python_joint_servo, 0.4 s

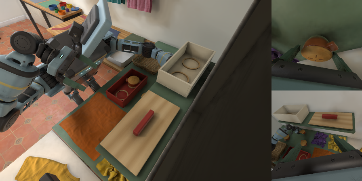R joints 154 49 -57 108 -86 91 -140, 478 -189 451, 73 38 -57, 46 -89 -1, 110. L joints 120 33 -81 52 -80 67 -34, 745 250 39, 32 -39 -86, 78 63 0, 108. Torso joints 287. Base. Camera 838 -379 817, -37 51 -78, 80 60 1
right.servo_j([2.691, 0.849, -0.991, 1.887, -1.504, 1.591, -2.447])
right.gripper.move(0.110)
left.servo_j([2.101, 0.568, -1.417, 0.916, -1.398, 1.175, -0.598])
left.gripper.move(0.108)
torso.move(0.287)
base.move(0.000, 0.000, 0.000)

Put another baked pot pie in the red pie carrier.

left.servo_j([2.097, 0.551, -1.417, 0.895, -1.401, 1.167, -0.603])
